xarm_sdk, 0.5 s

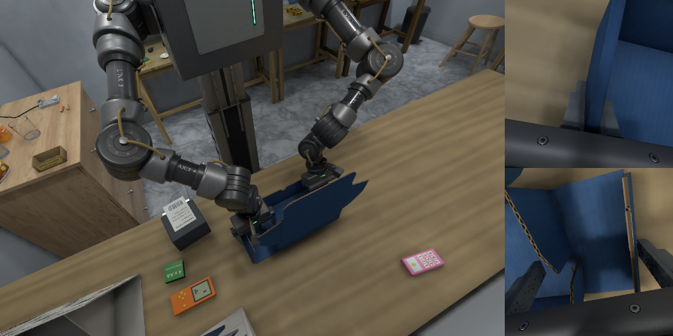R 503 -152 37, 0 10 -100, 1 -100 -10, 110. L 504 108 21, 44 0 -90, 1 -100 0, 9. Base. Camera 849 -246 762, -62 21 -76, 43 89 -11
right.set_servo_cartesian([503.4, -151.6, 37.2, -174.4, -0.1, 0.3])
right.set_gripper_position(848)
left.set_servo_cartesian([504.3, 107.9, 20.9, 179.8, -26.4, 0.8])
left.set_gripper_position(73)
base.move(0.0, 0.0, 0.0)

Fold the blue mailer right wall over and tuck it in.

right.set_servo_cartesian([505.9, -156.9, 19.2, -176.9, -0.1, 0.3])
right.set_gripper_position(847)
left.set_servo_cartesian([506.8, 109.7, 9.5, 180.0, -28.2, 0.8])
left.set_gripper_position(66)
